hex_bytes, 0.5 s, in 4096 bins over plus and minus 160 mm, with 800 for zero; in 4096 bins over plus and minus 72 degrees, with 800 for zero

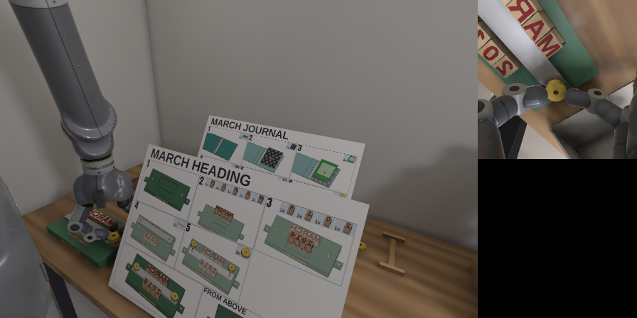R -284 422 479, -1 100 0, 94 0 34, 19, tips 0 -23 158, 30 104 173, 0 19 160, -30 105 171. Base. Camera 1265, 1 42 91, 100 -2 0

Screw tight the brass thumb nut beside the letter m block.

8097FF8007FF801830D2980073984C8007E08138008FD8668008377DC800800800
